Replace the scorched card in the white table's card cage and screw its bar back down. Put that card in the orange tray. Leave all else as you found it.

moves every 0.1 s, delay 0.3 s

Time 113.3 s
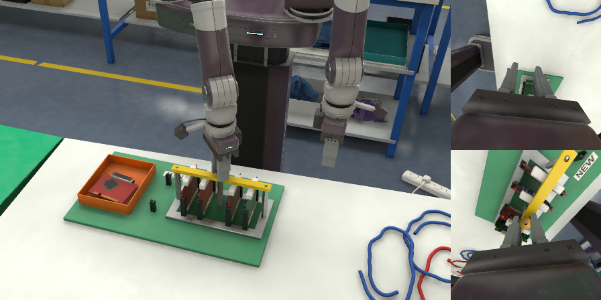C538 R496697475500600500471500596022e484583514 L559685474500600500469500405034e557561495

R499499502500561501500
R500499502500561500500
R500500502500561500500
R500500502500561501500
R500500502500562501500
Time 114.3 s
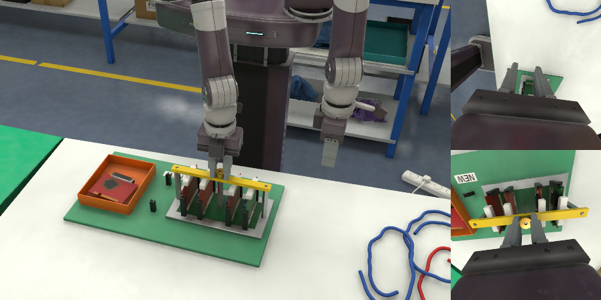C538 R496698475500600500593500464022e484583514 L558685474500600500469500405034e557561495

R500500502500562501500
R500500502500561500500
R500500502500561500500
R500500502500561501500
R500500502500555501500
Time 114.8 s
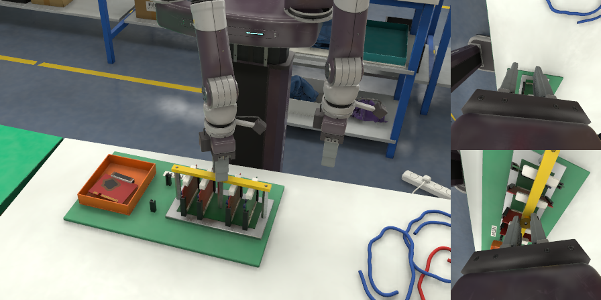C538 R496698475500600500509500400022e484584514 L558685474500600500469500405034e557561495

R500500502500546500500
R500500502500529500500
R500500502500512500500
hold
hold
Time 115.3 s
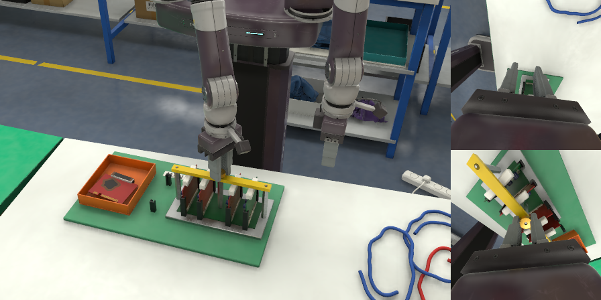C538 R496698475500600500424500435022e484584514 L558685474500600500469500405034e557561495

R500499501500500500500
hold
hold
hold
R500499501500500500500
hold
hold
hold
R499499501500500500510
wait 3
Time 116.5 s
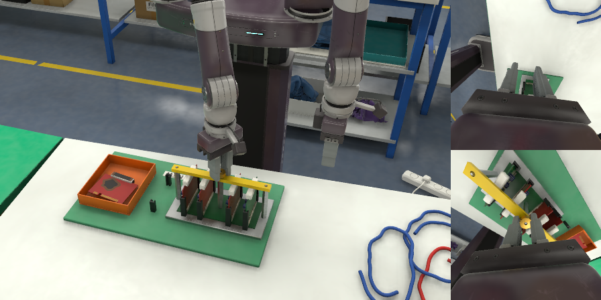C538 R496698475500600500421500439022e484584514 L558685474500600500469500405034e557561495

R500499501500498500500
R500499502500485500500
R500500502500469500500
R499500502500456500500
R499499501500448499500
R499499501500444499500
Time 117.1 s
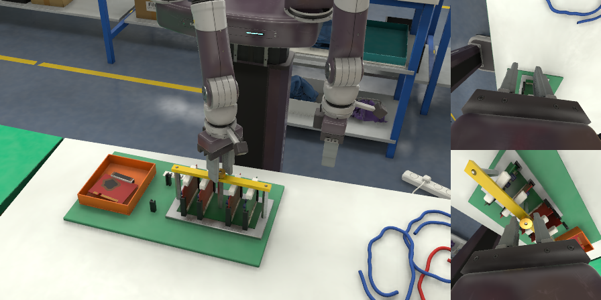C538 R496698475500600500426500433032e484584514 L558685474500600500469500405034e557561495

R499499501500442499500
R500499501500442500500
R500499501500442500500
R500499501500442499500
R499499501500442499500
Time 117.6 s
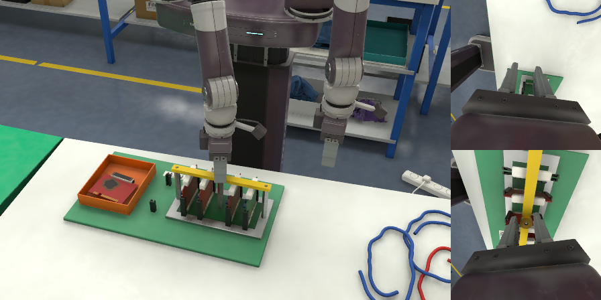C538 R496698475500600500509500400032e484584514 L558685474500600500469500405034e557561495

R499499502500443500500
R499499502500443500500
R500499501501443500500
R499499501501443499500
R499499501500443499500
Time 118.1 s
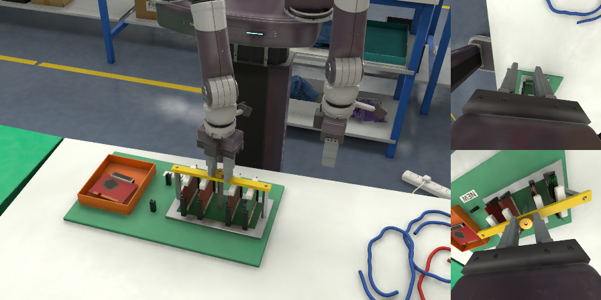C538 R496698475500600500591500459032e484584514 L558685474500600500469500405034e557561495

R499499501500442499500
R500499501500442500500
R500499501500443500500
R500499502500449500500
R499499502500458499500
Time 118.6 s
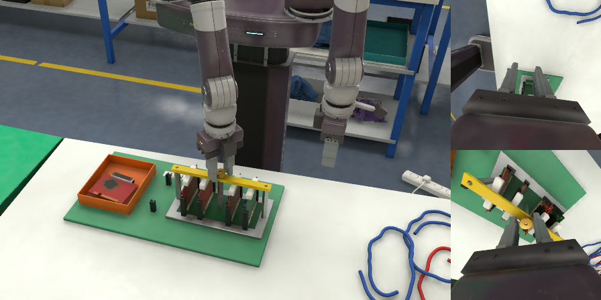C538 R496698475500600500581499558032e484584514 L558685474500600500469500405034e557561495

R499499501500474499500
R499500501499490500482
hold
R500499502500500500500
hold
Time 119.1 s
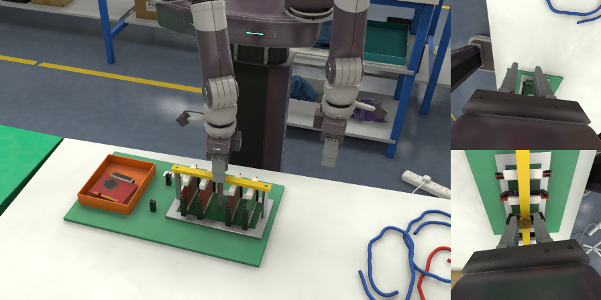C538 R496698475500600501514499599032e484584514 L558685474500600500469500405034e557561495

R500499502500502500500
R500499502500515500500
R500499502500530500500
R500499502500544500500
R499499502500554500500
R499499502500558501500
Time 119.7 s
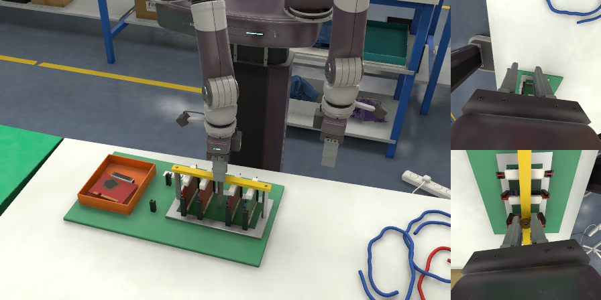C538 R496698475500600500520500598022e484584514 L558685474500600500469500405034e557561495

R500499502500559501500
R500499502500559501500
R500499502500558500500
R500500502500558501500
R500500502500558501500
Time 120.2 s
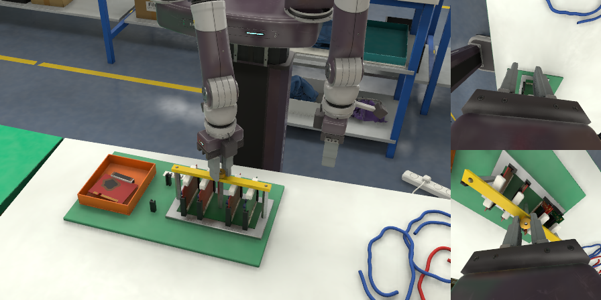C538 R496698475500600500590500543022e484584514 L559685474500600500469500405034e557561495

R500500502500558501500
R499500502500558501500
R499500502500557501500
R499500502500557501500
R499500502500558501500
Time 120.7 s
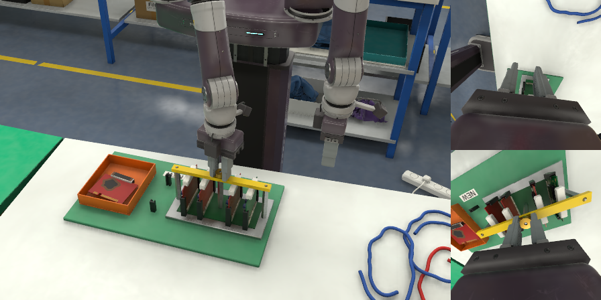C538 R496698475500600500582500442022e484584514 L558685474500600500469500405034e557561495

R500500502500558501500
R500500502500557501500
R500500502500557501500
R500500502500552501500
R500499501500498500500
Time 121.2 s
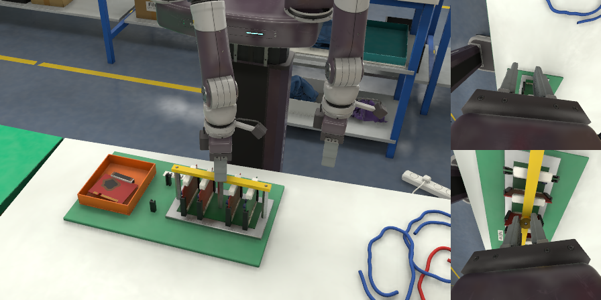C538 R496698475500600500482500402022e484584514 L558685474500600500469500405034e557561495

hold
hold
hold
hold
R500499501500499500522
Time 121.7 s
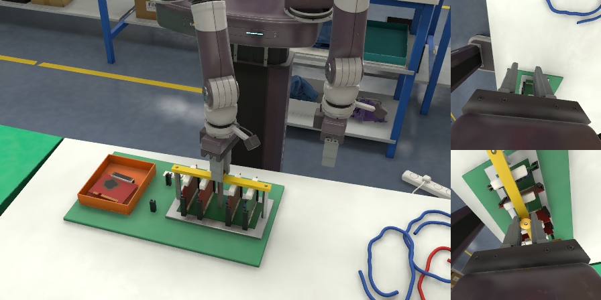C538 R496698475500600500453500412022e484584514 L558685474500600500469500405034e557561495

hold
hold
R499499501
hold
R499491501
R499480502
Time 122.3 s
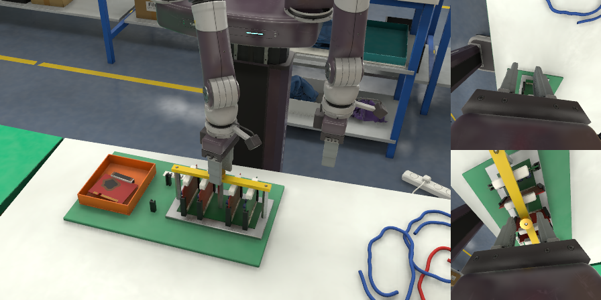C538 R496698475500600500454500411044e485584514 L559685474500600500469500405034e557561495

R499469509
R498462520
R496465533
R495474544
R495483542
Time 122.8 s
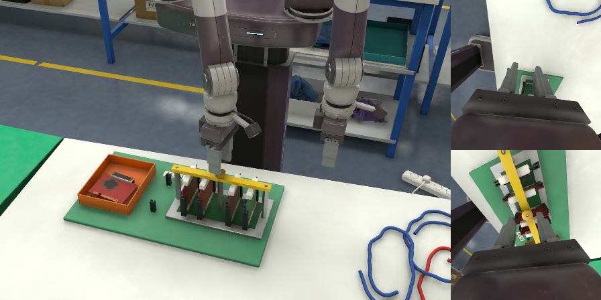C538 R496689477500600500454500411044e484578516 L558685474500600500469500405034e557561495

R496488533
R497493519
hold
R499499503
hold
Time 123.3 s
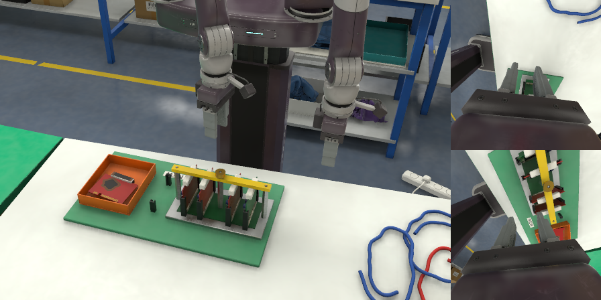C538 R494678495500600499454499411044e483561527 L558685474500600500469500405034e557561495

hold
hold
hold
hold
hold
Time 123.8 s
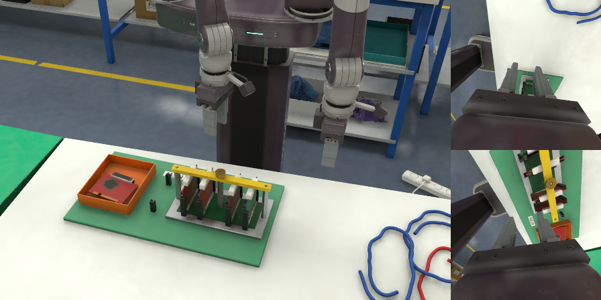C538 R494678496500600500454500411044e483560528 L558685474500600500469500405034e557561495

hold
hold
hold
hold
hold
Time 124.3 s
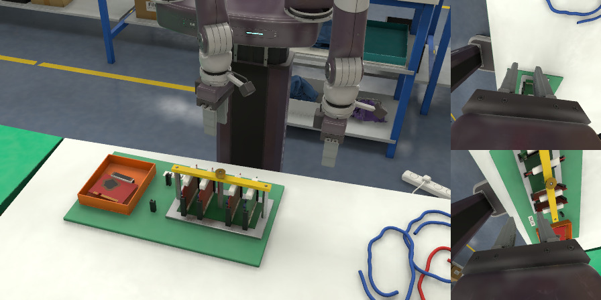C538 R494678496500600500454500411044e483560528 L558685474500600500469500405034e557561495

done
